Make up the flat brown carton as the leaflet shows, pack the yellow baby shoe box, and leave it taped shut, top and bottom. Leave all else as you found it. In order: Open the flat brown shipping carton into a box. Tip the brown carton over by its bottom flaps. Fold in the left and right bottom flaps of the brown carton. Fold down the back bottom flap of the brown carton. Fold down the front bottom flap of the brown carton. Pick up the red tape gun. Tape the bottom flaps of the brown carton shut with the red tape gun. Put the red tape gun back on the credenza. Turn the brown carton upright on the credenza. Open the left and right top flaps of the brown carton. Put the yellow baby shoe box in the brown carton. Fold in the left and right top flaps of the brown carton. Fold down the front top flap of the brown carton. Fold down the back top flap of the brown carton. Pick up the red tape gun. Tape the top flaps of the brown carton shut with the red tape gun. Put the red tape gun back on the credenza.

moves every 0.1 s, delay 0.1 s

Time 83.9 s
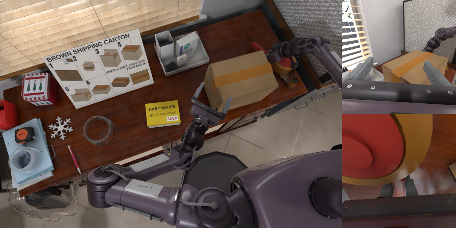C574 R627765411465587536429501429022e669681317 L546700333545502589588514455110e455662245

R500503498
hold
hold
hold
hold
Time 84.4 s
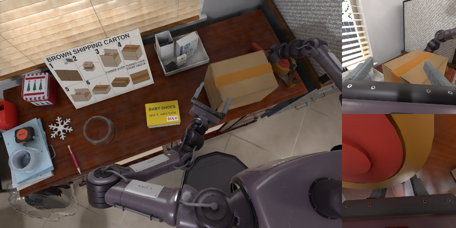C574 R626768411465587535429500429054e667682317 L546700333545502589588514455110e455662245

hold
hold
hold
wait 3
R499497499 L499500499
hold
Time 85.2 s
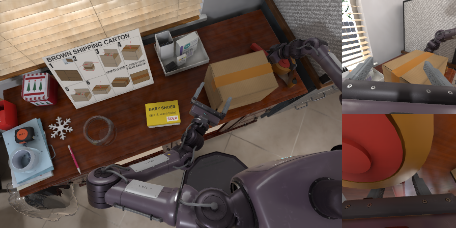C574 R626768411465587535429500429055e667682317 L546700333545502589588514455110e455662245

hold
hold
R506485493
R512471487500500500540 L500500498501499499500
R513464486500500500540 L503504495503499499500
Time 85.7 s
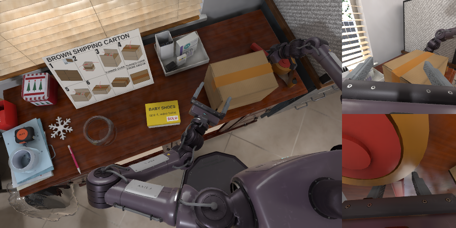C574 R627765410465587535429500429055e670681316 L545700334545502589588514455110e455662244

R510461488500500500540 L506509493506499498500
R507457491500499500540e518482495 L508517492510498497500
R505458492500498499540e515481497 L510522490512497496500e521541514
R504468492502495497538 L509518490510498496500e518536505
R503481490505491495500 L505511493506499498500e512523499
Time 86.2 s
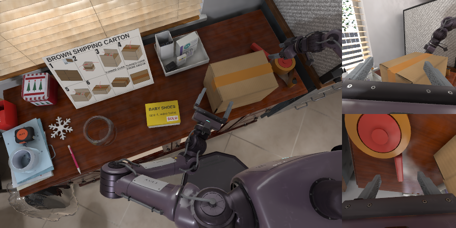C574 R633743404466587535430501429086e683673311 L549708330542487590590515460110e461675250

R503490489507488494500 L502506496
R502495489508486493500 L500503498
R502497489508486492500 L499502499
R502497489508487492500 L500502500
R503497489507487492500 L500502499
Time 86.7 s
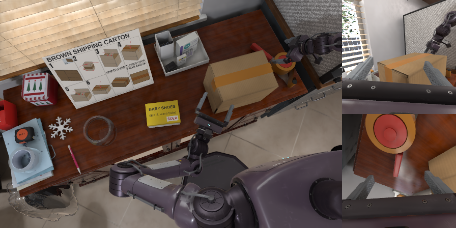C574 R635738399468586539449519416110e690668306 L551711329541482589591516461110e464681250

R503497489507486492500 L500502499
R502497489508486493500 L500503499
R502497488508487493500 L500503499
R502496488508487492500 L499502499
R502496489508486492500 L499502499
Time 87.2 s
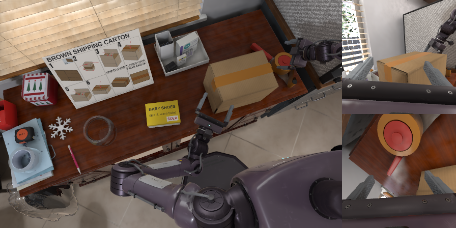C574 R637737393470585544479540411110e697662299 L551713329541482589591516461110e465683250

R502497489508486493500 L499503499
R502497489507487493500 L500502499
R502496489508487492500 L500502499
R502496489508486492500 L499503499
R502497488508486492500 L499502498
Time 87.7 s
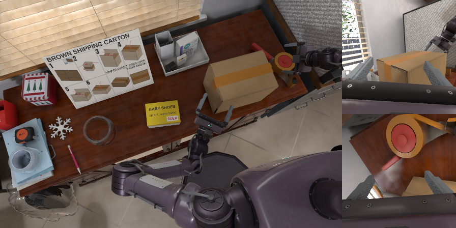C574 R638735388470582549506553415110e700657295 L551715329541482589591516461110e466683250

R502497489508487492500 L500502499
R502497489508487492500 L500502499
R502496489508486493500 L500502499
R502497488507486493500 L500502499
R502497488508487492500 L500502499
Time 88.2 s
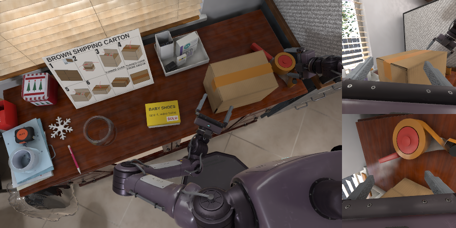C574 R639734382469579553536562430110e704650290 L551716329541482589591516461110e466684250

R501496489508487492500 L500503499
R501496489508486492500 L499503498e502504496
R501496489508486493500 L499502498e502505494
R502497488508487493500 L499502499e502504495
R502497488508487492500 L500503499
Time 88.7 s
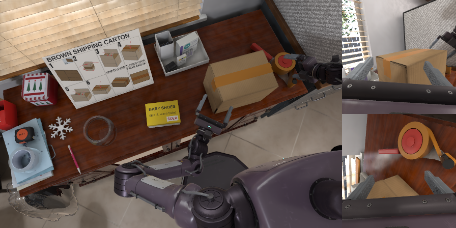C574 R640732376466575556561563453110e705643285 L551718329541482589591516461110e467686249

R502496489508487492500 L500503499
R501497488507486492500 L500502499
R501497488507486492500 L500502499
R501497488508487493500 L500502499
R502496488508487493500 L499502499
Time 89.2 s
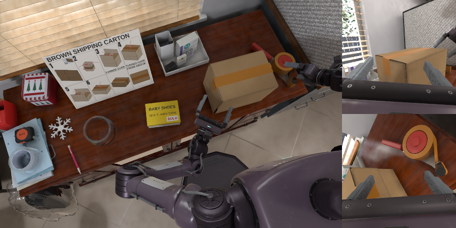C574 R642731370462572558580557481110e706635282 L552720329541482589591516461110e468687248

R502496488508486492500 L499503498
R501497489508486492500 L500503498
R501497489508487493500 L500502499
R501497488508487493500 L500502500
R501497487508486492500 L500502499
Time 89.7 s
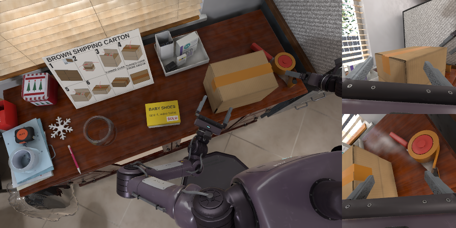C574 R643729364457569558589544514110e706628279 L552722329541482589591516461110e469688248

R502497488508487492500 L500502499
R501497488507487492500 L500502499
R501497488507486492500 L499502499
R500497489508487493500 L499503499
R500497489509488494500 L500503499
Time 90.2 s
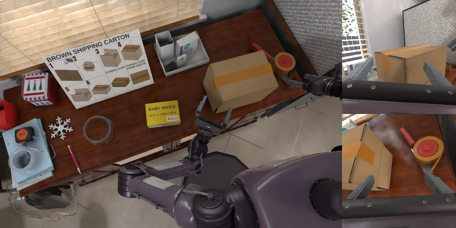C574 R644728358452568556587528540110e705623278 L552723329541482589591516461110e469689249

R499498490509488496500 L500503499
R498499491509489497500 L500503499
R496499492510490498500 L500502499
R494499493511491499500 L500502499
R493500494511492501500 L500503499
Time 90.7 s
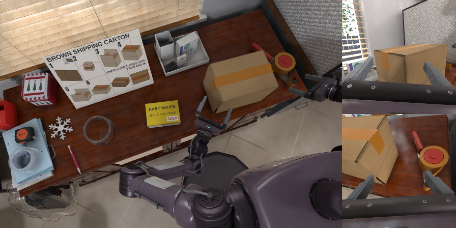C574 R643728354445561557577512562110e704622278 L552725329541482589591516461110e470690249

R491500495511492503500 L500503499
R490501496511493505500 L500503500
R488502497512494506500 L500503500
R486502498513494508500 L500503500
R486502499513495510500 L500503500
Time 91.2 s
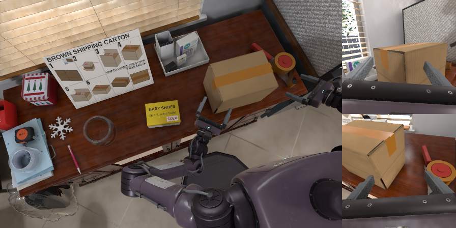C574 R637729352432542560566500575110e706634282 L553727330541482589591516461110e472691249

R485502499513496510500 L500503500
R485502499513496511500 L501503499
R485502499513495511500 L501503499
R485501499513495511500 L500504500
R485501499513496511500 L500504500
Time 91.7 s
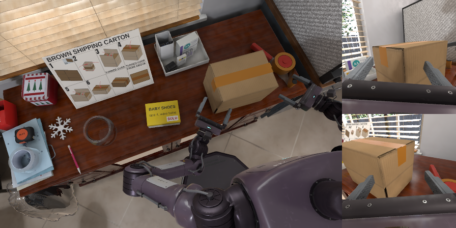C574 R630730352421512560559494580110e704655285 L553729330541482589591516461110e473693249

R485502498513496511500 L500503500
R486502498513495511500 L500503500
R487502498512496510500 L501503500
R492501498507498506500
hold
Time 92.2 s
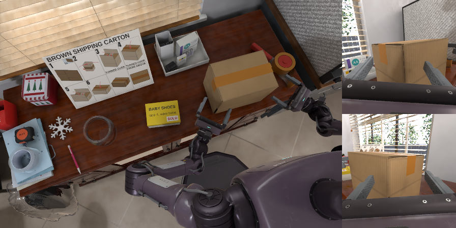C574 R623732351417484553555487583110e698674286 L554731331541482589591516461110e474694250

R499499498
R499499498500500500500
hold
hold
R488505496 L510505502
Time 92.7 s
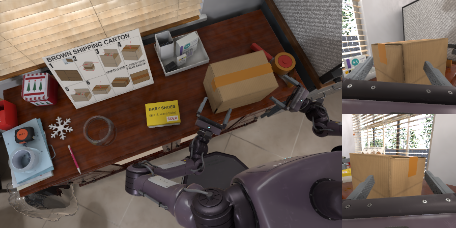C574 R622732351417481552555486583110e697676286 L554731331541482589591516461110e474694250

R477510493e492512504 L521510506
R474510493e490513506 L525511507
R476508494 L523509506500499500500
R481505494 L517505504
R487499495499500500500 L512499502499500499500
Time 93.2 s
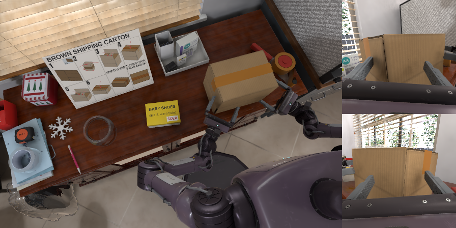C574 R611737348417481552555486583110e694681288 L565736334541482589591516462110e483700253

R492486499495500498500 L505486503495500498500
R494474501490499497500 L503475503490501497500e480482508
R494471501486498497500 L503472504486502496500
R494474502484498496500 L502474504484503495500
R493476504484497496500 L502476505484503495500
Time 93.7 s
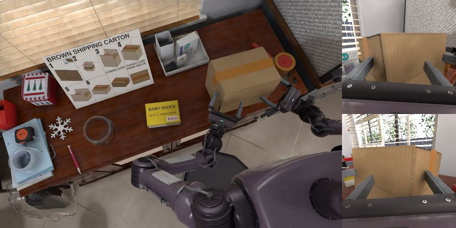C574 R609726350417497556556500583110e701664288 L566726337538498592592502462110e476693255

R493478505484497496500 L502478506484502495500
R493480505483498496500 L502480507484503495500
R493481505483498496500 L502481507484503495500
R492483506483497496500 L502484508484503495500
R491485507484497496500 L501486508484503495500
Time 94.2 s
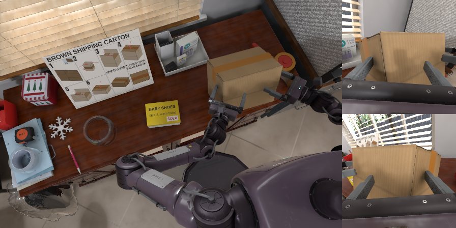C574 R608718354418520554557519580110e705649286 L564717341539520590592483464110e468684256

R491487508484497497500 L501487509484503495500
R491488508483498497500 L501489510484503494500
R490491509483498497500 L501492511484502494500
R490493509483497497500 L501494511484502494500e498479515
R490495510483498497500 L501496511484503494500e500481516
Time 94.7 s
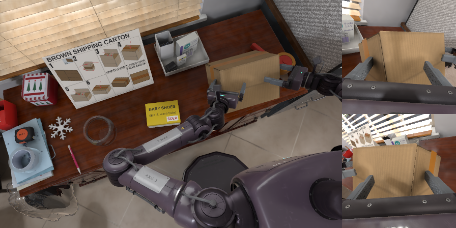C574 R606713361421543544560538571110e706642284 L563713348542543580589465472110e463672259

R490497511483498497500 L500498512484503494500
R490500511483498497500 L500500513483503494500
R490502512483498497500 L499503513483502494500
R489504512483498497500 L499505513484502494500
R490506513483498497500 L499506514484502494500
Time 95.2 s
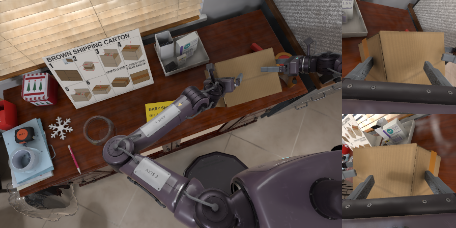C574 R604715369426561527564553556110e703650292 L560714356547562563585450486110e465665267

R490509513484499497500 L499508515484502494500
R490511513484499497500 L499511515484502493500
R490512513483499497500 L499513514484501493500
R490512512485499498500 L499513513486501494500
R491513507490499499500 L501512508491501496500
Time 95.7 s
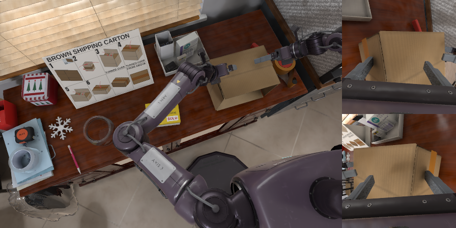C574 R601722378432573506569562538110e690662308 L557722365554574541580440504110e472663277

R493512501494499500500 L503511502496501497500
R495506497 L504505499
hold
hold
hold
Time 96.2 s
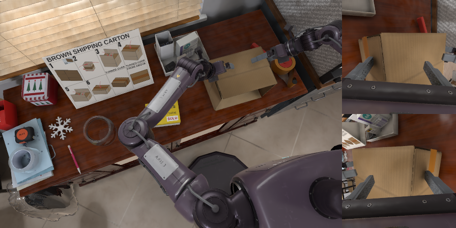C574 R600726380434575500570562534110e684664314 L557726367555575536579439507110e475664281

R503498498500500503500 L497497494
R512496495502500503500 L491495487503501498500
R518495480507500503500 L493495472507501501500
R519493462512500504500 L502494458512501503500
R519493454514500505500 L507493451514500503500
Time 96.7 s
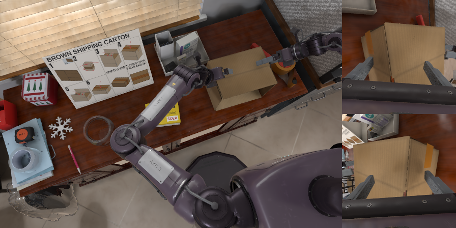C574 R606725374431572505568562539110e690662308 L555724359555573541580440502110e470665275

R518493454514500505460 L508493451514500503460
R515495459514500504460 L507496456514500504460
R513497464514501503460 L505498462514499505460e488503472
R512498473515502503500 L502499470514498506500e492504476
R510499480516502503460e503476481 L501500477515497506460e495508479
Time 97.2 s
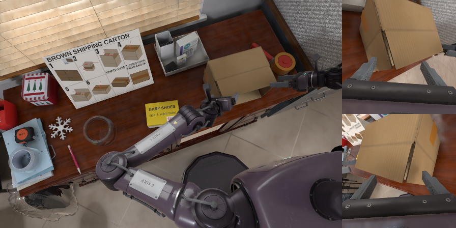C574 R616722350426562527564552556084e706636281 L559722333547563562586450486082e459668253

R509500485517503502472 L500501482515497507500e499512482
R508501489517504501500 L498501486515496508500
R508502490516504501500 L498501487515496508500
R508502491517504501500 L498503488515496507500
R506506493517505501500 L497507491515496508500
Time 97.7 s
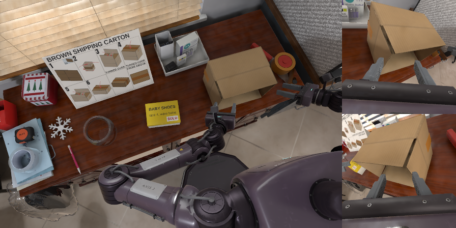C574 R621723344427549548567536565056e707630277 L559723326535550579592466481059e460674246

R504511497517505502500 L496512495515495509500
R501520503517504501500 L496520502516495508500
R498527507517504501500 L497527508516495508500
R496530510517505501500 L498530511516495508500
R495530510517505501500 L498530511515495508500e529527508
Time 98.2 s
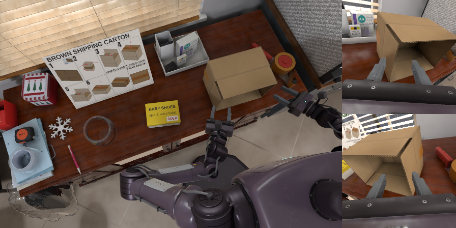C574 R622734346431529566572516568056e706646284 L557734326521531593598487483056e471691247

R494527510515506501500 L497527511514494508500
R494521512513508501500 L496521513513493506500e532525500
R494511515510512501500 L495511516509489503500e534525493
R493503518507515502500 L494503518506485502500e537524492
R493499520505516503500 L494500519506484501500e540522493
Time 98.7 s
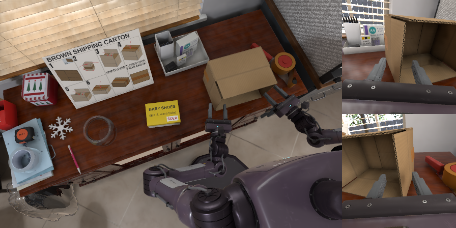C574 R618745355446508584584502554056e695678289 L555745336499509600600501501056e492708247

R494499519504517503500 L494499519506483500500e543520495
R494499519505517502500 L494499519505483500500e546517497
R494499517505515502500 L494500516504485500500e544512499
R496499510503509502500 L496500509503491500500e528506500
L498499502501497500500
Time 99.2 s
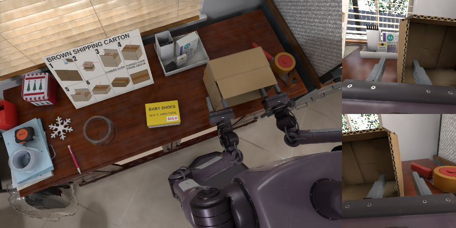C574 R616745364469499595595503531056e686691289 L552745345473501596596501527056e511716245

R499499498500501500500
R499499498500500499460 L499499498500500500460
R499499499500500500460 L500499499500500500460
R500499500500500500460 L500499499500500500460
R500499499
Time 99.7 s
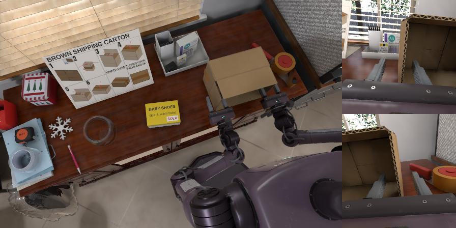C574 R616745364471499596596502529054e684692289 L552745345472500596596501528054e514716245

R500499499500500500460 L499500499500500499460
R499499498500500500461 L499500499500500499461
hold
R499499499 L500499499
hold
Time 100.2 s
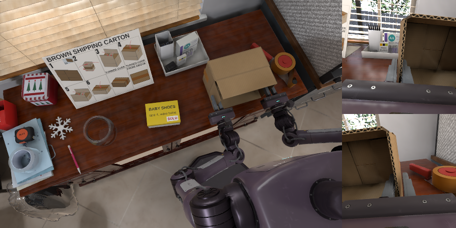C574 R615745364470499595595502530004e684692289 L552745345472501596596499528003e514716245

L499500499500500501500
hold
hold
R501488499494501500500e513488495 L499489497495500499500e492500494
R501478498489500499500e524474495 L499479496490500498500
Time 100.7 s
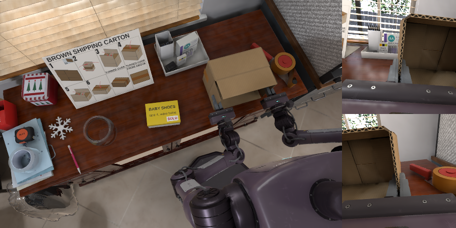C574 R616745364470500595595501530003e684692289 L552744345472502596596499528003e514716245

R502476496488498499500 L498478495489502497500
R502480496487496499500 L497483495488504496500
R502483498487494500500 L495487496489506496500
R502485500488493501500 L495488496490508495500
R503486500488492501500 L495489496490509495500
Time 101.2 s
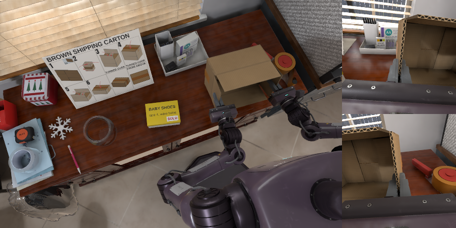C574 R617736363463525589593503538003e697673289 L552735344482526595598497520003e502713242

R503486500487491502500 L495489497490509494500
R503487500487492502500 L495491497490509494500
R503488500487492502500 L496491498490509494500
R503489501487492503500 L496492498490509493500
R503490502487493503500 L496493498491509492500
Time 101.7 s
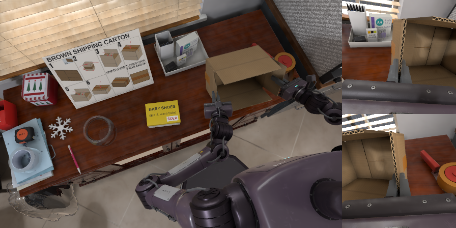C574 R618730363448544573584515552003e705651287 L550729343503545589599486504003e484705239

R502491502487493503500 L495494499491509492500
R502492502486493504500 L495495499491509492500
R502493502486493504500 L495496499491509491500
R502494503486494504500 L495497499491508491500
R502496503486494504500 L495498499491508490500
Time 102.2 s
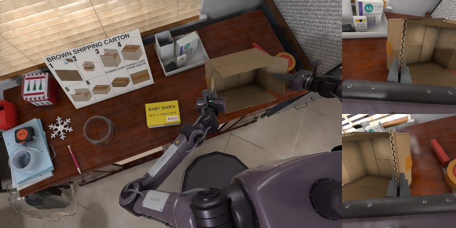C574 R620727364434558548573534559003e706642284 L547726343528559576594468491003e471694235

R502496504485494505500 L494499500491508490500
R501497504485495505500 L494500500490507490500
R502498504485496505500 L495501500491506489500
R502499504486496505500 L495502500491506489500
R502501504486497506500 L495502501491506489500
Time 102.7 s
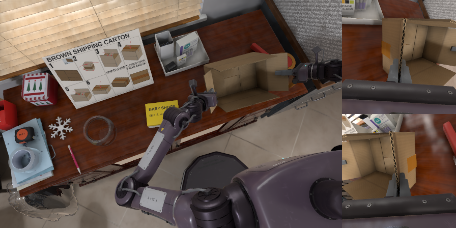C574 R620727366426563525563552557003e705647288 L545727344547563562585449487003e469692239

R502501505485497506500 L495503501491506488500
R501502505485497506500 L495505500491505488500
R501503505486498506500 L495505501492505488500
R501504504485499506500 L495505501492505488500
R501506504485499506500 L495507500491504488500
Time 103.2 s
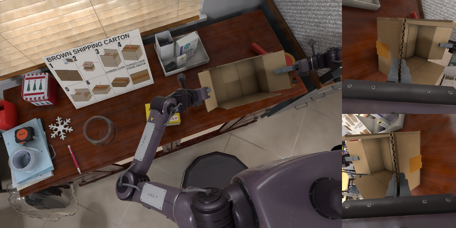C574 R621730368419559501552572546003e699657297 L543729346567559545570429490003e470691244

R501507504484500505500 L496508500490503488500
R501507504484501503500 L496509500488502489500
R500508504484501501500 L496509501488501491500
R499509504485502499500e473503529 L497510501487501493500
R499510504486502497500e472498527 L497511501487501494500
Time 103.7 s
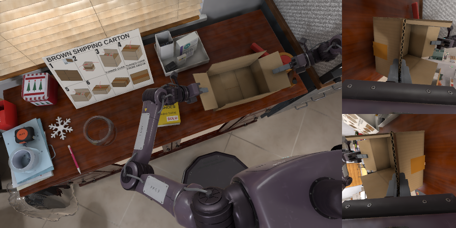C574 R621735370417552482547585525003e686664311 L541734347579554531555417505003e473692251

R500510503490502498500e477497521 L499512499491500496500
R501510502495502499500e484499512 L499512498496500498500
R501506500498503499500 L500507497
R502502500499503499500 L500502497500501499500
hold
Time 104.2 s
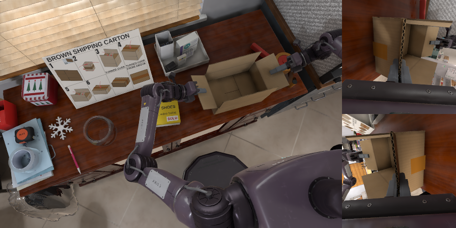C574 R620739371418551475549586514003e677663320 L541739348581553524551415515003e475692257

hold
R499499499500500500500 L500500499500500500500
hold
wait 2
R499499498500500500500 L500499499500500500500
hold
